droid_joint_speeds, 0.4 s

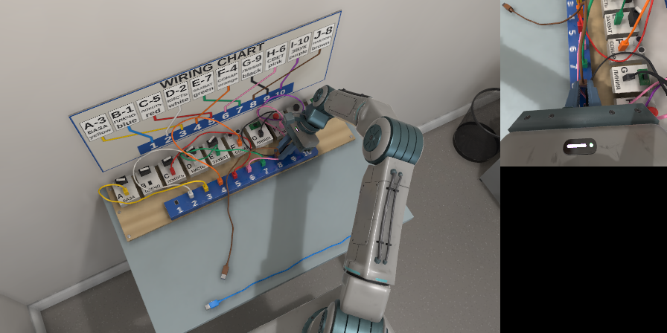R joints 43 67 26 78 10 57 -125, 595 -146 66, -1 60 -80, 100 1 -1, 14. Torso joints 588. Base. Camera 41 237 1358, 39 -20 -90, -44 -90 1

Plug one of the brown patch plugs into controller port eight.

[-0.02, 0.03, 0.00, -0.04, 0.00, 0.01, 0.01, 1.00, 0.000, 0.000, 0.000, 0.000]
